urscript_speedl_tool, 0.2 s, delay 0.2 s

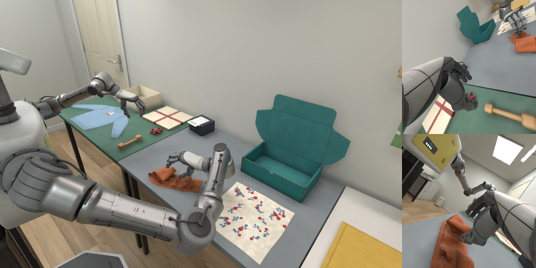R -108 654 789, -62 74 27, -68 -67 29, 55, tips 13 14 134, 25 85 136, 6 86 136, -11 82 132. L -353 552 1128, 18 98 0, -98 18 -1, 56, tips 13 -14 134, 24 -86 135, 7 -87 135, -11 -87 132. Base. Camera 724, 0 51 86, 100 -1 0

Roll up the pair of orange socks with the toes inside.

speedl(in_tool([-0.002, 0.050, -0.020, 1.03, 0.00, 0.00]), a=5) # right
rq_move(118) # right
set_thumb([0.000, 0.000, 0.000]) # right
set_index([0.000, 0.000, 0.000]) # right
set_middle([0.000, 0.000, 0.000]) # right
set_ring([0.000, 0.000, 0.000]) # right
speedl(in_tool([0.001, -0.001, 0.000, 0.00, 0.00, 0.00]), a=5) # left
rq_move(117) # left
set_thumb([0.000, 0.000, 0.000]) # left
set_index([0.000, 0.000, 0.000]) # left
set_middle([0.000, 0.000, 0.000]) # left
set_ring([0.000, 0.000, 0.000]) # left
set_base([0.000, 0.000, 0.00])
